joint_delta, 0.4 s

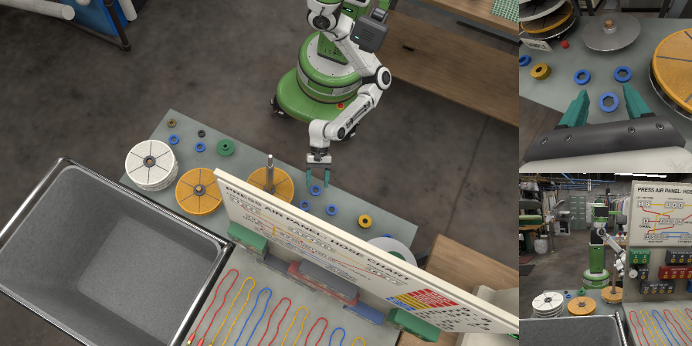R joints -99 46 99 116 -11 -62 134, 802 220 67, 72 32 -61, 40 -91 0, 62. Torso joints 383. Base. Camera 1382 263 1548, -33 -17 -93, -44 90 -1

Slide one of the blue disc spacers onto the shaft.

R508474504471541502479500 B500500500
